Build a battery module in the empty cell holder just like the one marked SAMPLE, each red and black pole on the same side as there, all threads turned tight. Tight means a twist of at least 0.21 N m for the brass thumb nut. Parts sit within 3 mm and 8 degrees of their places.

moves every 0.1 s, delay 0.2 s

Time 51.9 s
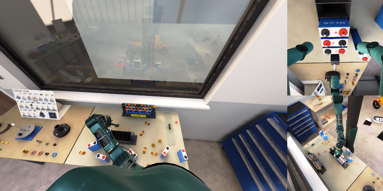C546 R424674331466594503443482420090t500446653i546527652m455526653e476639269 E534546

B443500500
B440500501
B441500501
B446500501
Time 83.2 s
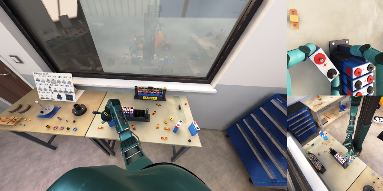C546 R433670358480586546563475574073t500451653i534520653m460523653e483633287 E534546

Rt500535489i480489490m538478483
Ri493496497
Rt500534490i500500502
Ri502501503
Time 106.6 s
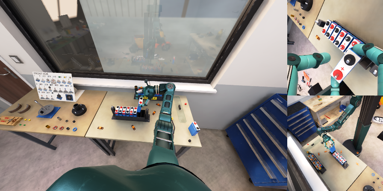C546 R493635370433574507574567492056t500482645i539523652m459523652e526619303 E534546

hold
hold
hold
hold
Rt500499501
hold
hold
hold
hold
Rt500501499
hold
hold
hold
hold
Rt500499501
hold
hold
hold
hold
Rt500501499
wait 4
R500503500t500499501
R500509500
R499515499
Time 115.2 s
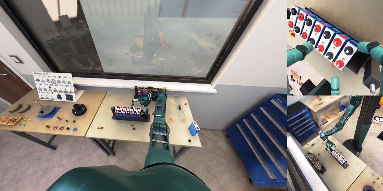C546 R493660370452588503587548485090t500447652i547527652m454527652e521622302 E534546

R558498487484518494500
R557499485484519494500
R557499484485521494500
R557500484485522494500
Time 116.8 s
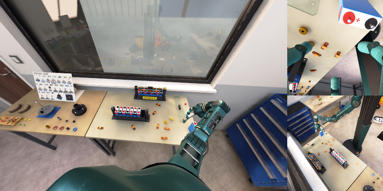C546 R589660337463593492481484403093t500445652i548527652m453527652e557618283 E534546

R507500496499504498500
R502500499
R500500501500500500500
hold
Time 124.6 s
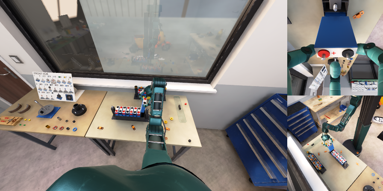C546 R500635369447584506449474418048t500456652i541524652m495503641e515624301 E534546

R499520500i458480483
R499523499i458480483
R499522499i458480483
R499517499i458480483
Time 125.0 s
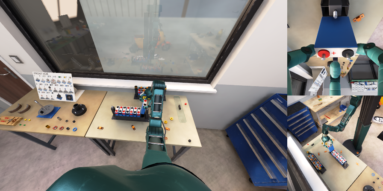C546 R500642370446584505449472419048t500456652i541524652m495503641e515626299 E534546

R500510500i458480483
R501506499i458480483
R501505499500501499500i458480483
R502503499i458480483
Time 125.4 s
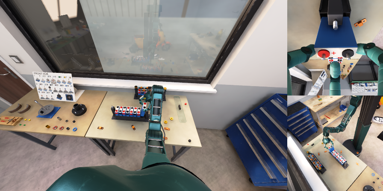C546 R500650370446584505449472419048t500456652i541524652m495503641e514629296 E534546

R504500499i458480483
R505500499i458480483
R503501500500500499500i458480483
R497504500500500495500i458480483
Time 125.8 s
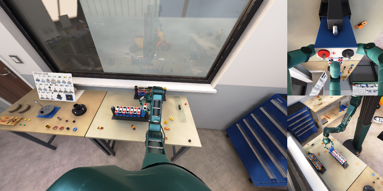C546 R501652370447585505448472419048t500456652i541524652m495503641e514630295 E534546

R490507500499500490500i458480483
R485512501499500486500i458480483
R484515501499500486500i458481483
R490517500499500491500i458481483
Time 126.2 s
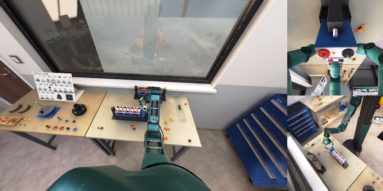C546 R500655370453588504446476419048t500456652i541524652m495503641e511630295 E534546

R497518499i458481483
R500518499i458481483
R501516499i458481483
R501512499i458481483
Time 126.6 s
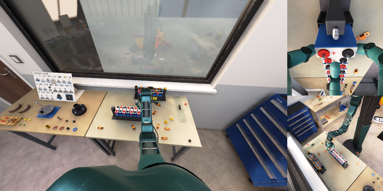C546 R496662370466594503443482420048t500456652i541524652m495503641e506631293 E534546

R500509499i458481483
Ri458481483
Ri458481483
Ri458481483
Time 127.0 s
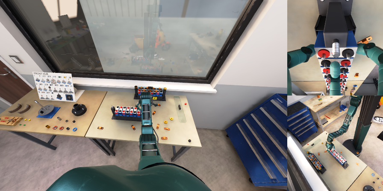C546 R496669370466594503444482419048t500456652i541524652m495503641e506633292 E534546

Ri458481483
R500500500t500524494i467485490
Rt500508499i488495498
Rt500499500i500500501
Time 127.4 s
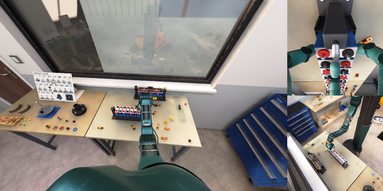C546 R495669370466594503444482419048t500456652i541524652m495503641e506633291 E534546

Rt500499500i501501500m499501500
Rt500499500i501501500m498501501
Rt500498500i501501500m497502501
Rt500495500i504502500m491505504
Rt500488500i509505500m476514508
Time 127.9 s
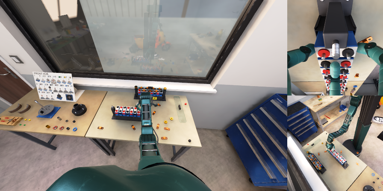C546 R495669370466594503443482419053t500453652i544525653m494503642e506633292 E534546

Rt500491500i508505499m469518509
Rt500496500i504502500m471517507
Rt500503500i499499500m481511503
Rt500504500i496498500m490506501
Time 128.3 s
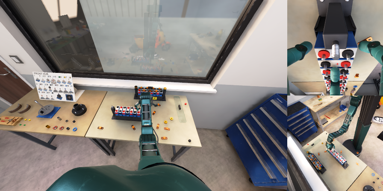C546 R495669370466594503443482420080t500443653i550529653m475515649e506633292 E534546

Ri496498500m495503500
Ri496498500
hold
hold
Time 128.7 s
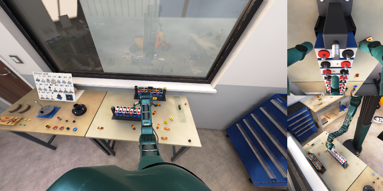C546 R495669370466594503443482420091t500446652i548528653m455526652e506633292 E534546

R500495500
R500489500
R500479500
R500471500
R500466500
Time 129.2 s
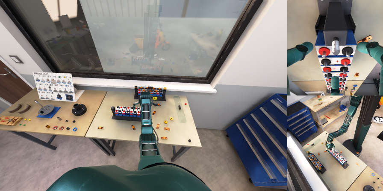C546 R495667370466594503443482420090t500446652i546527653m455526652e506632292 E534546

R500466500
R500474500
R500483500
R500492500
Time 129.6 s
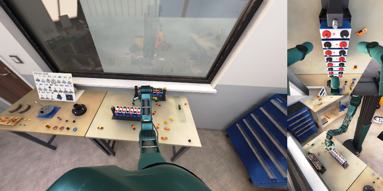C546 R495653370466594503443482420090t500446652i546527653m455526652e506629297 E534546

hold
hold
hold
hold
hold
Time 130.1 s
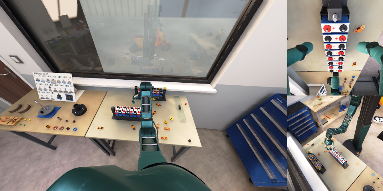C546 R495649370466594503443482420090t500446652i546527653m455526652e506627299 E534546

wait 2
B503500500
B513500500
R501501501 B527500500
B540500500
B550500500
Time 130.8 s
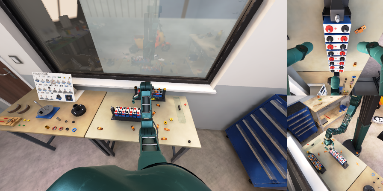C546 R496648371466594504443483419090t500446652i546527653m455526652e506627299 E534546

B557500500
B559500500
B558500501
B554500501
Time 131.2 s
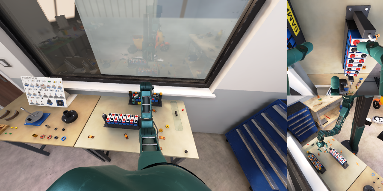C546 R495649370466594503443482420090t500446652i546527653m455526652e504627295 E534546

B545500500
B534500500
B520500500
hold
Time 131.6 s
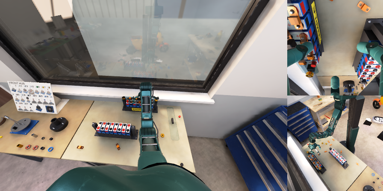C546 R495649370466594503443482420090t500446652i546527653m455526652e504627296 E534546

hold
hold
hold
hold
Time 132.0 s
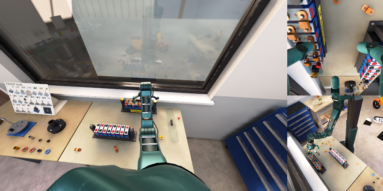C546 R496649371466594503443482419090t500446652i546527653m455526652e506627299 E534546

R508502503499501499500
R516501502499503498500t500503500i498499500m502499500
R527500501498505497500t500508500i493496500m507496500
R539501501497507495500t500512500i490494500m510494500
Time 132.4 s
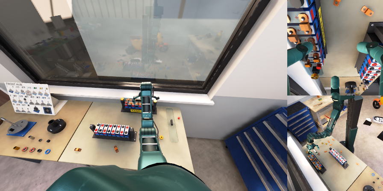C546 R497649370467594503442482420090t500446652i546527653m455526652e506627298 E534546

R550503503496509494500t500512500i490494500m510494500
R557505503496510494500t500512500i489494500m510494500
R559507502496510494500t500512500i489494500m510494500
R559508500496510493500t500512500i489494500m510494500
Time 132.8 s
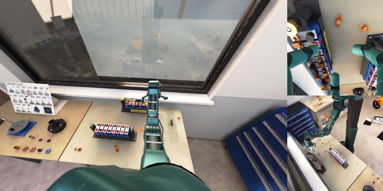C546 R516650372474597501432483429066t500459653i537521653m464521652e512625301 E534546

R558511498497511493500t500512500i489494500m510494500
R557513497498510494500t500504499i494497498m505497499
R557515497498510494500t500513495i483490492m516491493
R557517498499509493500t500502500i497498500m503498500
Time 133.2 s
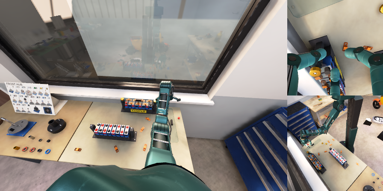C546 R543655371483598499420485441038t500474653i524514653m476514653e522621302 E534546

R556518497500508493500t500507498i491495497m509495497
R555519496501508493500t500496503i505503504m495503504
R549517496501507493500m496502502
R541514496502505493500t500496502
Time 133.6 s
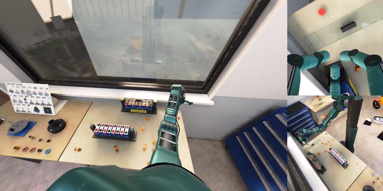C546 R568663368491600499412492453020t500480651i515509650m484509650e531618302 E534546

R529510497502503495500
R517507498501501497500
R508503499501500498500
hold
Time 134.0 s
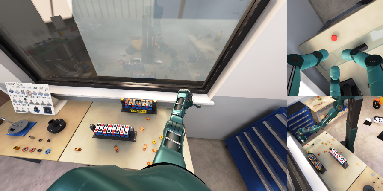C546 R584668367499600501409499459030t500477653i520511653m480512652e538616301 E534546

hold
hold
hold
hold
R500502500
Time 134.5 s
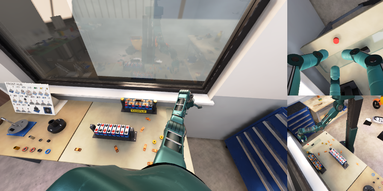C546 R585669367500600501409501459030t500477653i520511653m480512652e539616300 E534546

R500508500e500508500
R500516500e500517500
R500522500e500521500
R500525501e500520500
R500523500e500520500
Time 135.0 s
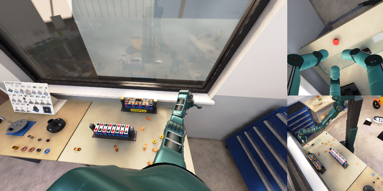C546 R585669367500600501409501459030t500477653i520511653m480512652e539616300 E534546

R500520500e500520500
R500519500e500520500
R500519500e500520500
R500514500e500520500
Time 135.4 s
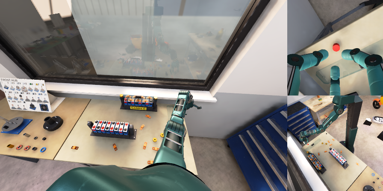C546 R585670366500600501409501459030t500477653i520511653m480512652e538616300 E534546

R500506500e500512500
hold
hold
hold
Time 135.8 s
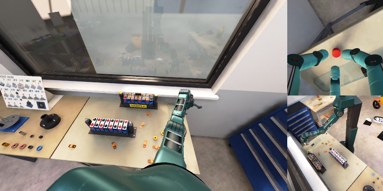C546 R585669366500600501409501459030t500477653i520511653m480512652e538616300 E534546

hold
R500503500
R499505499
R499508499499500500500
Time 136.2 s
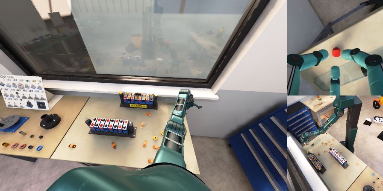C546 R585669367500600501409501459030t500477653i520511653m480512652e539616300 E534546

R499511499
R499512499
R499512499
R499509500
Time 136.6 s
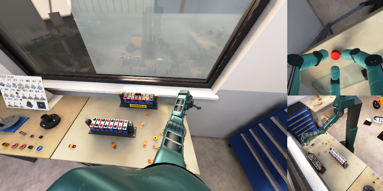C546 R585672366500600500409500458030t500477653i520511653m480512652e538616300 E534546

R500505500
R500502500
hold
Rt500503500i497498500m502499500
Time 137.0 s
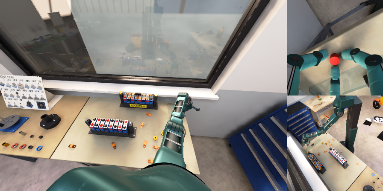C546 R585676366500600500409500458030t500477653i520511653m480512652e538617300 E534546

Rt500506500i495497500m504498500
hold
Rt500506500i495497500m504498500
Rt500505500i495497500m504498500
Rt500505500m504498500
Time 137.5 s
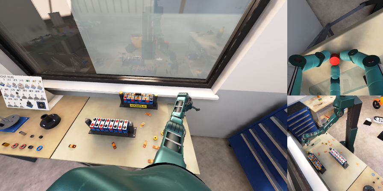C546 R585676366500600500409500459022t500481653i516509653m482510652e538617300 E534546

Rt500501499i499499499m501499499
Rt500504498i495497497m505497497
Rt500507496i491495495m509495495
Rt500509496i489494494m511494494
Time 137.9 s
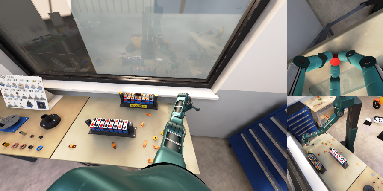C546 R585676366500600500409500459016t500485653i513508653m484509653e538617300 E534546

hold
hold
R500494500
R500487501499501500500m510494495
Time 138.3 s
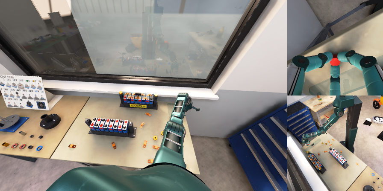C546 R585676366500600500409500459014t500486652i512507652m485508652e538617300 E534546

R501480501
R500476500500500500500
R500478500
R500483500
